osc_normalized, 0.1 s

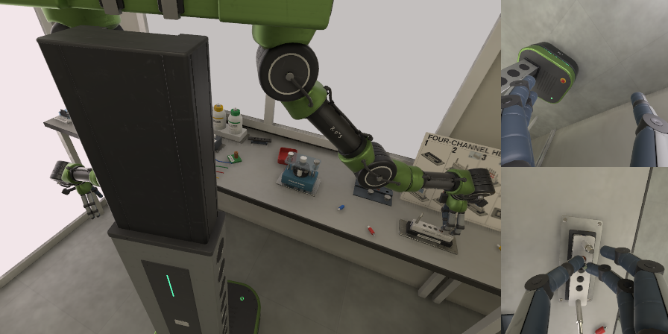R 247 -854 931, -16 -15 -98, -99 6 15, 10, tips 0 -9 145, 12 30 146, -12 7 145. L 195 548 764, -4 -24 -97, 87 47 -15, 126, tips 0 75 145, 12 -74 147, -12 -74 147. Base. Camera -487 -251 1663, 77 13 -63, 19 -98 4

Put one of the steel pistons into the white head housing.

[0.000, 0.000, 0.000, 0.000, 0.000, 0.000, 0.76, 0.000, 0.000, 0.000, 0.000, 0.000, 0.000, 0.000, 0.000, 0.000, 0.000, 0.000, 0.000, 0.000, 0.000, 0.000, -1.00, 0.000, 0.000, 0.000, 0.000, 0.000, 0.000, 0.000, 0.000, 0.000, 0.000, 0.000, 0.000]
